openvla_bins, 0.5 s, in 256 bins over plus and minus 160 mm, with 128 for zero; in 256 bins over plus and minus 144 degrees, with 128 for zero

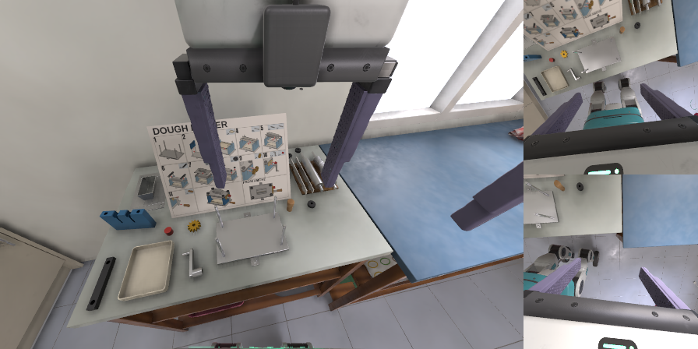R 346 60 236, 0 70 72, 100 0 0, 128. L 17 1 224, 0 70 72, 100 -1 1, 128. Base. Head 0 46. Camera 531, 0 -70 -72

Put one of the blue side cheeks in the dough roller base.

128 128 128 128 128 128 255 91 94 172 130 108 105 255 128 128 128 128 128
